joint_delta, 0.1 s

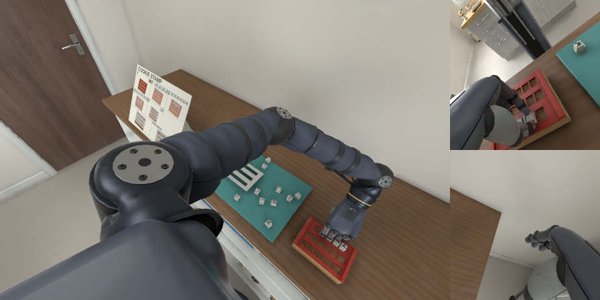R joints 114 52 -75 114 84 -97 61, 486 -199 471, 0 0 -100, 100 0 0, 96, tips 15 -12 123, 21 106 124, 4 106 125, -13 107 122, -28 104 102. L joints 75 18 -102 64 119 -88 -122, 470 87 50, -4 -1 -100, 96 29 -4, 2, tips 15 -35 124, 16 -60 125, 6 -45 63, -10 -43 56, -22 -42 51. Torso joints 821. Base. Head 59 47. Camera 92 68 652, 35 58 -73, 85 -52 0

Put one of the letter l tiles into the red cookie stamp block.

L500500500499500500500498t501491498i501509497m500500500r500500500l500500500 B500500500 E500500
